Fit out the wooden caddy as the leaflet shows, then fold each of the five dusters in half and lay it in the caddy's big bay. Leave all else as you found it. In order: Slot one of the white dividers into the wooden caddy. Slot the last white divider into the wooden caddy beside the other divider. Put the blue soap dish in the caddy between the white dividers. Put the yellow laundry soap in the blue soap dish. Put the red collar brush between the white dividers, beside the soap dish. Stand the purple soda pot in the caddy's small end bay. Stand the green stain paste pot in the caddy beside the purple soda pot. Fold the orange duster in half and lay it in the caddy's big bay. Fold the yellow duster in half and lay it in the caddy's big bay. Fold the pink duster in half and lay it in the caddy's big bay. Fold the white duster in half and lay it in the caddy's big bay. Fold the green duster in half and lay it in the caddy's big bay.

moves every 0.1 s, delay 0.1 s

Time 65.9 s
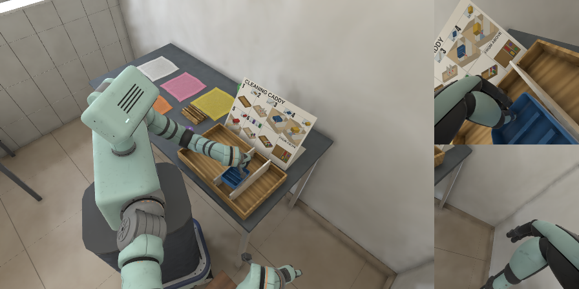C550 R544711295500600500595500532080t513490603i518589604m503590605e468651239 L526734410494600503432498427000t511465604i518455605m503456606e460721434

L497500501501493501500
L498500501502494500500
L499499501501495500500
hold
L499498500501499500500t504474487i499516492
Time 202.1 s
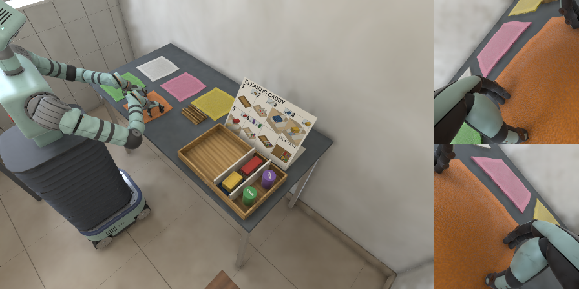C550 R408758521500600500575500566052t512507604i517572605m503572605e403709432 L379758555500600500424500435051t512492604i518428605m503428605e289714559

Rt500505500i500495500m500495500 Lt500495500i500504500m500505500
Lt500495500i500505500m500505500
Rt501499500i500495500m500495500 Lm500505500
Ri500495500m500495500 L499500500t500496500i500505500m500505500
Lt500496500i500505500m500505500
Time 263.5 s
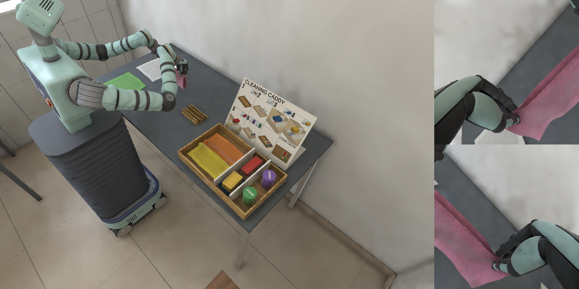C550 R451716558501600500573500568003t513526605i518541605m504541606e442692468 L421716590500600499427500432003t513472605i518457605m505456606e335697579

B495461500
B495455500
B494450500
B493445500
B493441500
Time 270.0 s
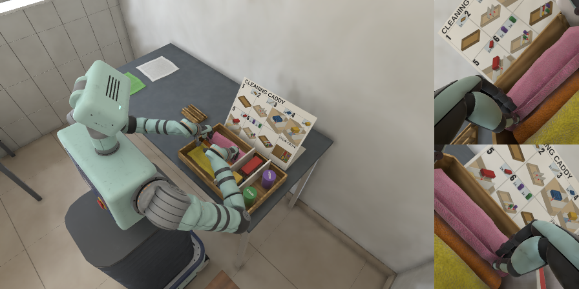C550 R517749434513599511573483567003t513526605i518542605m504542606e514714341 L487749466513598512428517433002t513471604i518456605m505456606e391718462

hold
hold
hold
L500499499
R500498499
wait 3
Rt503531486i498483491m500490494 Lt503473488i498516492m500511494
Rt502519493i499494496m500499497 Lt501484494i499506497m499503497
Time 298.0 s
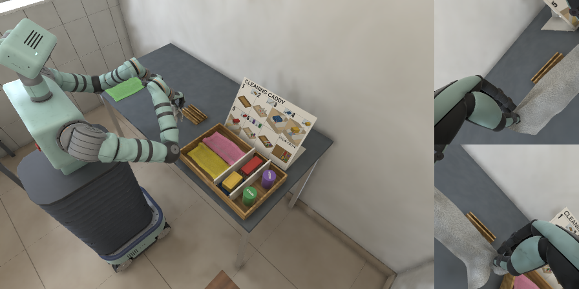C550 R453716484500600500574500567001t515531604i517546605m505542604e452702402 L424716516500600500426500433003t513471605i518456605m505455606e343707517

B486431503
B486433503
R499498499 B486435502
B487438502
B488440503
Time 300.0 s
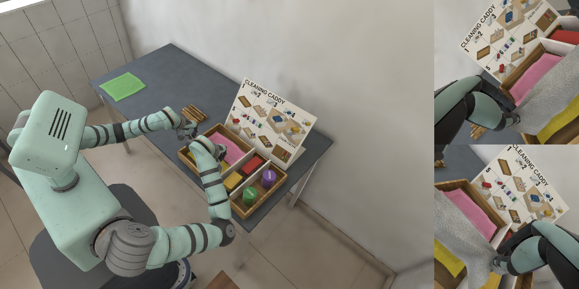C550 R499716409500600500572500569001t515531604i517546605m505542604e499702327 L469716441500600500427500431003t513471605i518456605m505455606e387707440

hold
hold
hold
R497499501 L497499501
R495499504 L495499505
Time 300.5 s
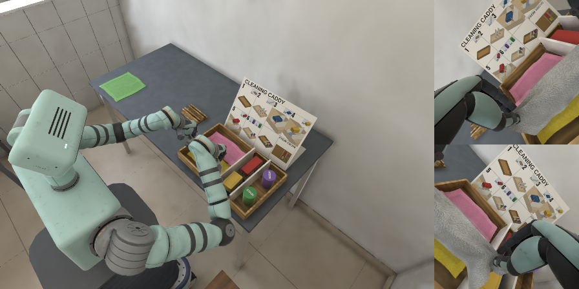C550 R498716410500600500572500569001t515531604i517546605m505542604e499702328 L468716442500600500427500431003t513471605i518456605m505455606e387707440

R492499507500501500500 L493499509500501500500
R491501508 L492501510
R493507506500501500500 L493508507500501499500
R496514503 L496514503
R498518500 L497518501500500500500
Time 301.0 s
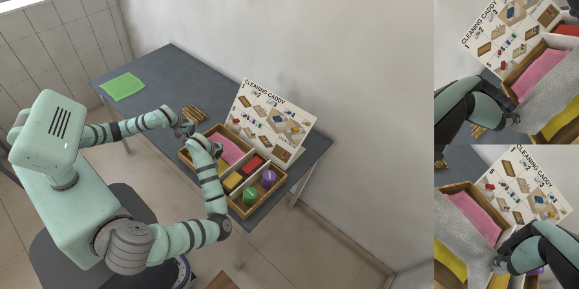C550 R495720414500600500574500568001t515531604i517546605m505542604e496704331 L465720446501600500426500432003t513471605i518456605m505455606e382708441

R498519497 L498519498
R497519495 L496518496
R495517494 L494517495
R494517494 L494517494
R495516495 L495516495
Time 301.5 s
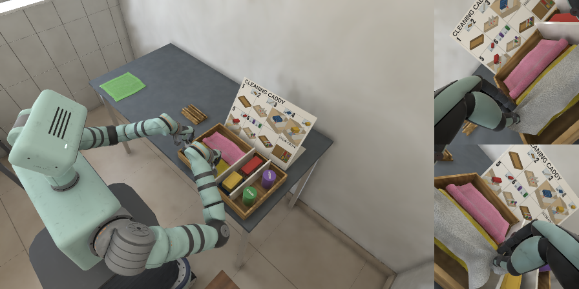C550 R493731412500600500573500568001t515531604i517546605m505542604e494708327 L463731444500600500426500432003t513471605i518456605m505455606e377713439

R501514500 L500514500
R507511505 L506511505499500501500
R510510508499500501500 L509509509
R510509509 L510509510499500501500
R510508509499500501500 L510509509499500501500
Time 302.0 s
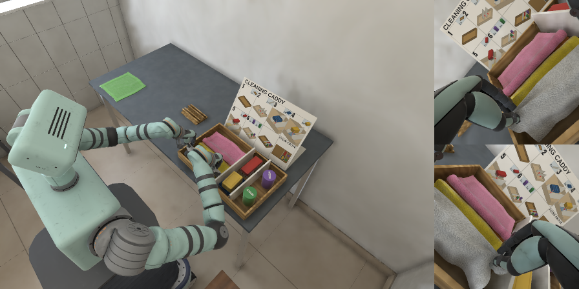C550 R496738415499600499573502568001t515531604i517546605m505542604e494708327 L467738447499600498426498432003t513471605i518456605m505455606e378712439

R510508508499500501500 L509508509499500501500
R510508508499500501500 L509508509499500501500
R510508509499500502500 L510508509499500501500
R509508509499500502500 L509508509499500501500
R509508508499500501500 L508507508499500501500
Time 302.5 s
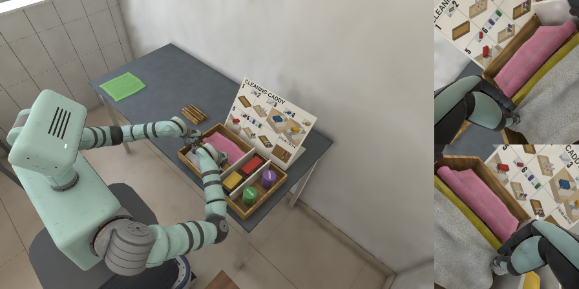C550 R502744420495600496573506568001t515531604i517546605m505542604e494706332 L472744452496600496427494432003t513471605i518456605m505455606e383710439

R508507507499500501500 L508507507499500501500
R507506506499500501500 L507506507499500501500
R506506505499500501500 L506506506499500501500
R506506505499500501500 L506506505499500501500
R505504504 L505504505499500501500
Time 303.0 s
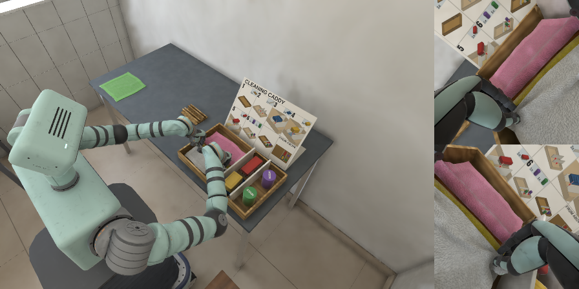C550 R506749424493600493573510568001t515531604i517546605m505542604e493704336 L476749456493600493427491433003t513471605i518456605m505455606e388708438

R504503503500500501500 L503502503
L501501501
L500499500500500500500
hold
hold
Rt502528486
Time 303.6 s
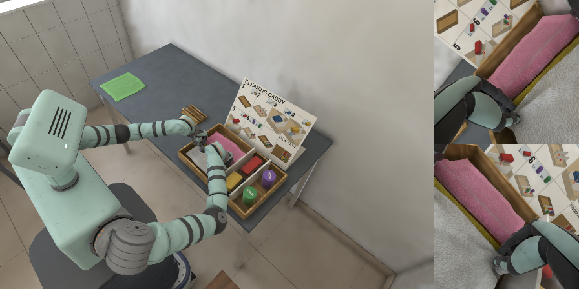C550 R507750425492599493573510568001t515531604i517546605m505542604e493704337 L477750457493599493427490433003t513471605i518456605m505455606e389708438

Rt501521491i499487494m499496497 Lt502476490i499513494m499508496
Rt499507497i500498498m499505500 Lt500491496i500501498m498499498
Rt498496500i501506500m499511501 Lt499502499i499492500m498492499
Rt498494500i502506500m500511501 Lt498503500i496490500m498492499
Rt498494501i501506501m500509501 Lt499504500i497492500m499493500
Ri501503500m500503500 Lm500497500
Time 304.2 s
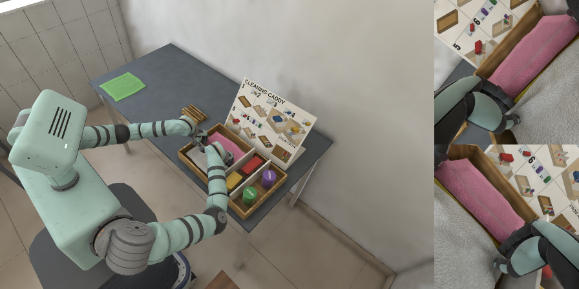C550 R507750425492599493573510568014t513526604i518553605m504553605e493704337 L477750457492599493427490433014t513474605i518447605m503447605e389708438

Rt500499500i500501500 Lt500501500i500499500
Li501501500m500501500
hold
Ri500499500
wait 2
R499494499t500494500i500506500m500506500 L499494499t500506500i500494500m500494500
R499489499500500499500t500488500i500512500m500511500e504494502 L499489499501500499500t500511500i500489500m500488500
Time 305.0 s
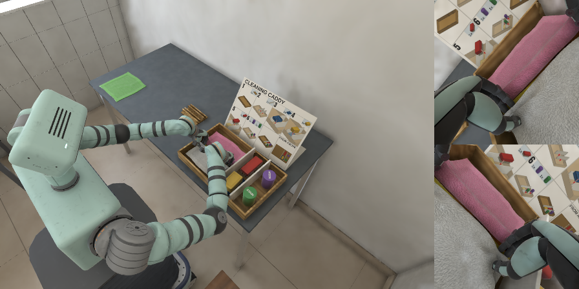C550 R507749425492599493573510568017t513524604i518554605m503554605e493704337 L477749457493599493427490433017t513475605i518446605m503446605e389708438

R500484499501500498500t500483500i500517500m500516500 L499484499t500516500i500484500m500484500
R499480499t500485500i500515500m500514500 L498480499501500499500t500515500i500485500m500485500
R497477497501500499500 L497477497502500499500
R494476494502500498500 L495476495502500498500e496496506
R489476490502500498500 L490475490502500498500
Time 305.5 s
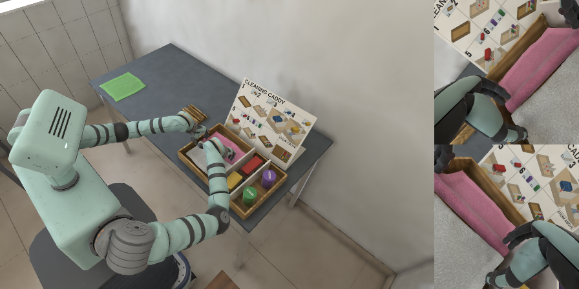C550 R506739424495600496573506568053t512507604i518572605m503572605e496701335 L476739456496600496427494432053t513493605i518428605m503428605e387706440

R485476486501500498500 L485476486502500498500
R483477483501500498500 L482477483501500498500
R483479483502500498500 L482478484501500499500
R485482486 L485482486501500499500
R488485489501500499500 L489485488501500499500
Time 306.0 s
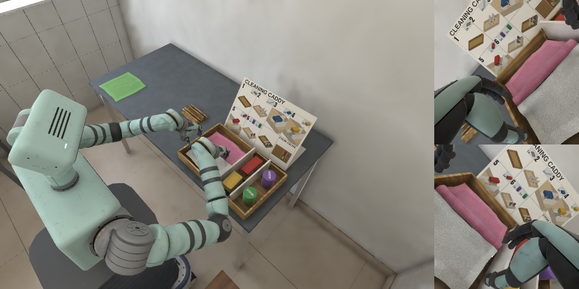C550 R498727416499600499573501568054t513506604i518573605m503572605e497704330 L468727449500600499426499432054t513494605i518427605m503427605e381708441

R491489492 L492489491501500500500
R494492494 L494493494501500500500
L496496497
hold
hold
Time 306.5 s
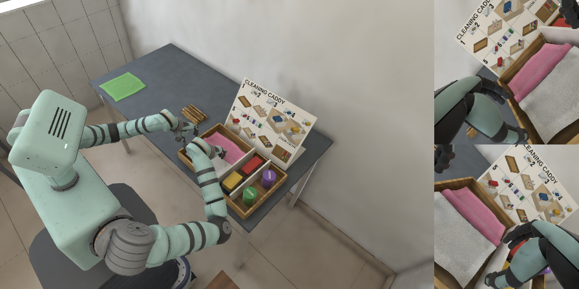C550 R495724414500600500573500568054t513506604i518573605m503572605e497704329 L465724446500600500426500432054t513494605i518427605m503427605e380709441

L500498499
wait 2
R499502499499500500500
R500507500498500501500
R501513501497500503500
R501518502497500505500
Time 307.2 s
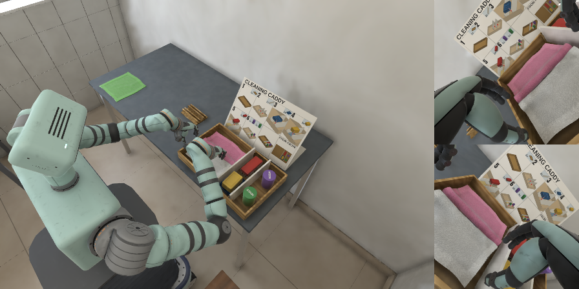C550 R495727414498600498573503568054t513506604i518573605m503572605e496705330 L465724446500600500426500432054t513494605i518427605m503427605e380709441

R501522503496501505500
R501525503494500506500
R501525503495500506500
R501522503496500505500
R501517502496500504500e499498505
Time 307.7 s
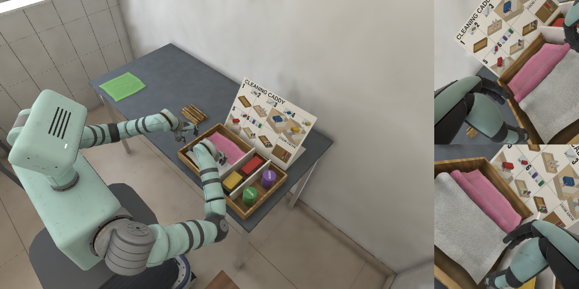C550 R496741416487598488573517567054t513506604i518573605m503572605e493706332 L465724446500600500426500432054t513494605i518427605m503427605e380709441

R500512501497500503500
R500508500
R500506499
R500505499
R499505499
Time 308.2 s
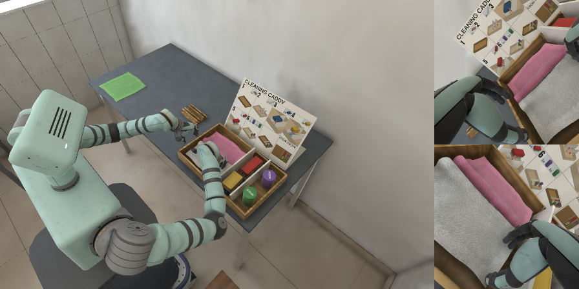C550 R496747416484597485572523566054t513506604i518573605m503572605e493706333 L465724446500600500426500432054t513494605i518427605m503427605e380709441

R499505499
R500504499
hold
hold
hold
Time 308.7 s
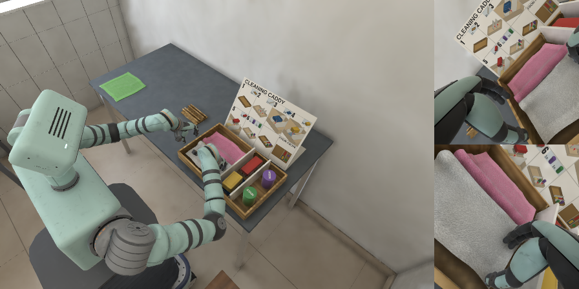C550 R496750416484597485572522566054t513506604i518573605m503572605e492707333 L465724446500600500426500432054t513494605i518427605m503427605e380709441

R499499499
R500501500
R501500501
R502499501
R502499502
R502498502
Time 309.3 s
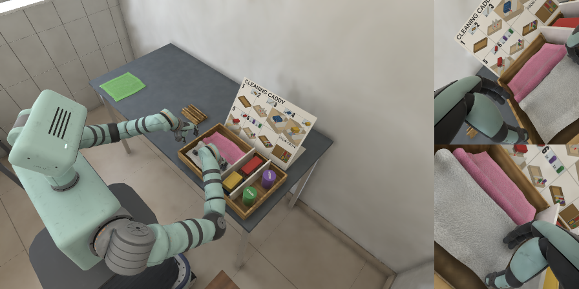C550 R497750417484597485572522566054t513506604i518573605m503572605e492707334 L465724446500600500426500432054t513494605i518427605m503427605e380709441

R503498502
R503499502
R501499501
hold
Rm500501500
hold
